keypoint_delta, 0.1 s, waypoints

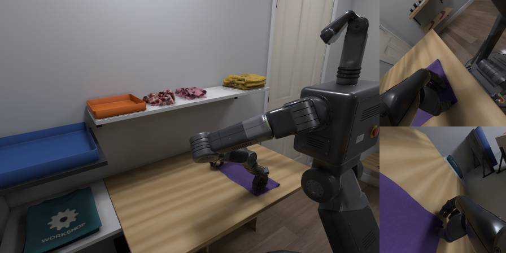R 139 693 1139, -24 97 9, -85 -16 -51, 32, tips 14 23 125, 21 71 125, 4 70 126, -13 71 122, -27 73 110. L 317 694 897, -11 99 -6, -85 -12 -51, 33, tips 15 -23 125, 21 -70 126, 4 -71 125, -12 -71 121, -27 -72 110. Base. Camera 1493, -2 35 94, 100 5 0

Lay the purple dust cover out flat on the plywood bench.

R504466499497499498504501502t502502500i500500500m500500500r500500500l500499500 L493469499515502498503498500t500499500i501501500m500501500r500500500l500500500 B499500500
